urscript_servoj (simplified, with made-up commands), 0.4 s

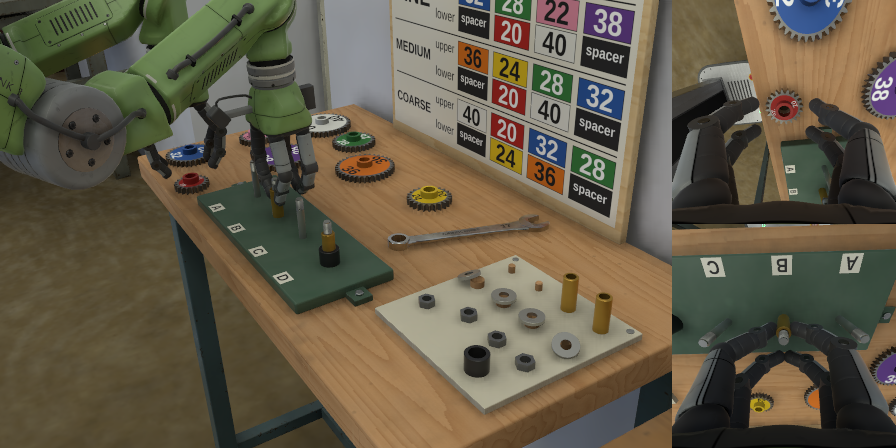R joints -25 -15 48 76 128 137 63, 433 -36 53, 3 0 -100, 0 100 0, 11, tips 19 -13 146, 18 14 146, -18 7 144, -18 -7 144. L joints -7 -41 58 90 129 135 -51, 355 164 46, 0 0 -100, 99 -14 0, 55, tips 18 35 147, 18 -36 147, -18 -36 147, -18 36 147. Torso joints 788. Base. Camera 92 -864 466, 39 79 -47, 88 -47 -7
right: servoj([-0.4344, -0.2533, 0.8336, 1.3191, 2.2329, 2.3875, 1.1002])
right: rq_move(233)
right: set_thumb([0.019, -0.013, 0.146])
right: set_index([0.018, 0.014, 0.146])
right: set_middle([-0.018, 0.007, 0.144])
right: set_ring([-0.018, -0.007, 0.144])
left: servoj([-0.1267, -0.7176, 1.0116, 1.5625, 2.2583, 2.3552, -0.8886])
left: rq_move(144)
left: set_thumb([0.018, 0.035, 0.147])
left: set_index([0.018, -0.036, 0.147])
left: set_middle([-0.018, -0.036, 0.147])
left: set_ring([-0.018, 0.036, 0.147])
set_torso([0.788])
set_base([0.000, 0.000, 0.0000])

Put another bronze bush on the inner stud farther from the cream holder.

right: servoj([-0.4328, -0.2578, 0.8484, 1.3180, 2.2214, 2.4051, 1.0862])
right: rq_move(230)
right: set_thumb([0.019, -0.015, 0.146])
right: set_index([0.018, 0.015, 0.146])
right: set_middle([-0.018, 0.008, 0.144])
right: set_ring([-0.018, -0.008, 0.144])
left: servoj([-0.1261, -0.6952, 0.9546, 1.5610, 2.3009, 2.2932, -0.8556])
left: rq_move(143)
set_base([0.000, 0.000, -0.0001])
